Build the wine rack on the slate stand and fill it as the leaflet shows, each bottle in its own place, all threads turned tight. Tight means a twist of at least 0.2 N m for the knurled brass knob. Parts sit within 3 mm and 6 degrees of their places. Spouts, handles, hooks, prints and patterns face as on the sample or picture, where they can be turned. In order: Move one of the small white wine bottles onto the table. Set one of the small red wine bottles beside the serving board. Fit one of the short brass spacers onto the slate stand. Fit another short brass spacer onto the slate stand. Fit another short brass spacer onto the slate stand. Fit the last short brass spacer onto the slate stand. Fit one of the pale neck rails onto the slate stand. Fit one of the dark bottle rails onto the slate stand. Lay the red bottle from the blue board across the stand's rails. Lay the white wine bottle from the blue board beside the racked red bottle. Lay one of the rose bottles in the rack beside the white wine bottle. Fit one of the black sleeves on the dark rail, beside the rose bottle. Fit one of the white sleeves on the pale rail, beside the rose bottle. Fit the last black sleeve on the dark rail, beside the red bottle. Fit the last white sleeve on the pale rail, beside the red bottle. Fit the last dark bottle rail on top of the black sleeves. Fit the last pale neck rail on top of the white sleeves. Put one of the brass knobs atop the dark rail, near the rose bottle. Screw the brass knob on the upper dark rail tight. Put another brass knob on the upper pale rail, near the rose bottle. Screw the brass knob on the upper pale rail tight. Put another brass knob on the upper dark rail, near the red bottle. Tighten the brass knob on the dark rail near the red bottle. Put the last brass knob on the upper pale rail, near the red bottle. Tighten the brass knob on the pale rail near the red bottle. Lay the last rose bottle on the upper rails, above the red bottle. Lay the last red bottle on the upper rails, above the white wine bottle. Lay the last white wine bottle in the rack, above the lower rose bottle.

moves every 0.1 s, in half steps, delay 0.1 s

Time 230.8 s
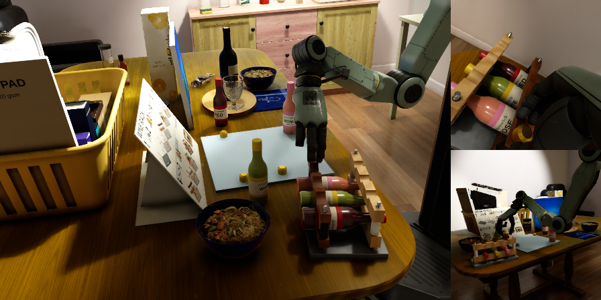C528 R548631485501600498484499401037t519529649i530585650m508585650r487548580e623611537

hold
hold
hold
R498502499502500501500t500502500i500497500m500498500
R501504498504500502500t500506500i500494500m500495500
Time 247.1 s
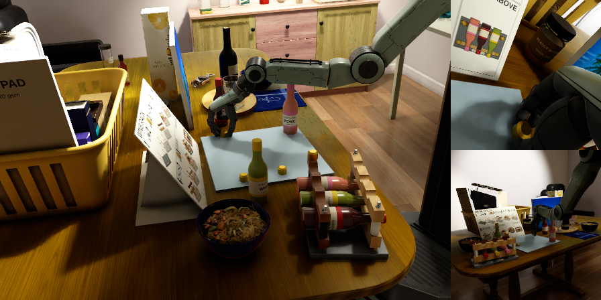C528 R488660581500600500409500541024t520535649i531577650m508579649r486548579e602599559

Rt500501500i500497500m500496500
Rt500499500i499500500m500496501
Rt500505499i499497499m500499500
Rt501511497i499495498m500499498r500500497
Rm500499498r500500496
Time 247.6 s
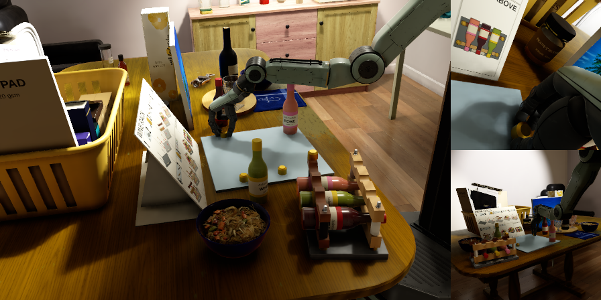C528 R488659581500600500409500541021t520535649i530575650m508575650r486548579e602599559

Rt501510498i500495499m500497499
R500500500i499494499m500496499r500500497
Rt501509498r500500497
Rr500500497
R501498498t501510497m500496498r500501497
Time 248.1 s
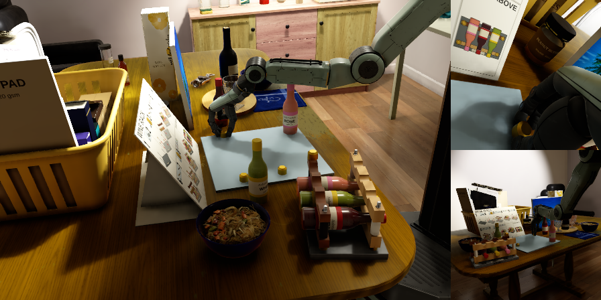C528 R488660581500600500409500541019t520537649i531574650m508576650r486548574e602599559

R505486493500498500500r500501497
R510470487500492500500i499494498r500501497
R523462471500482500500t501510497r500501497
R539464453500474500500t501511497i499493498m500495499r500501498
R547468444500468500500t501512497r500502499
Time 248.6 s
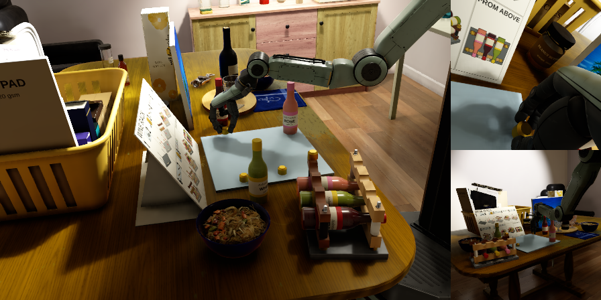C528 R492653576500600500405500532019t519537648i531574650m508576649r486550569e608604558

R549472440501464498500t501513497i499493498m500494498r500502499
R551476439499462497500
R552476437499462497500
R552476437499462497500
R552476437498462499500
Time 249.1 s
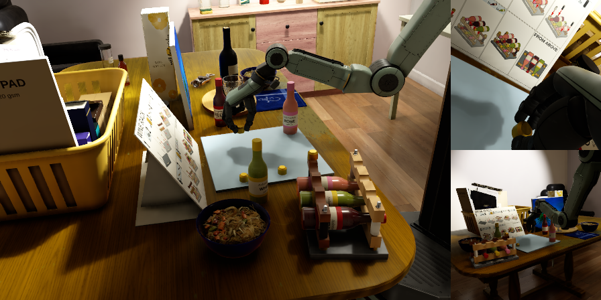C528 R506646559500600501400500498018t519538649i531574650m508576650r486552567e619610554

R552476437498462499500
R552478437499464497500
R550478436497464497500
R550478436497462497500
R552478437499462497500
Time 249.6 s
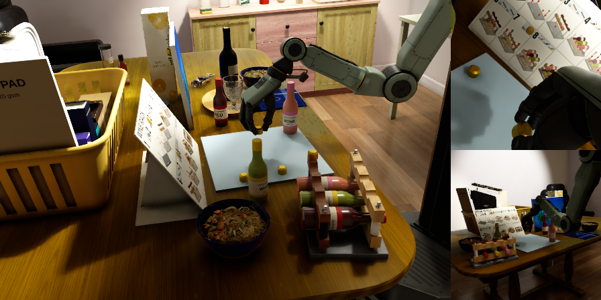C528 R520639542500600500407501463018t519538649i531574650m508576650r486552567e627614552

R552478437498462499500
R552478437498464499500
R552480437499464497500t502513497
R550480436499462497500
R550480438498462499500
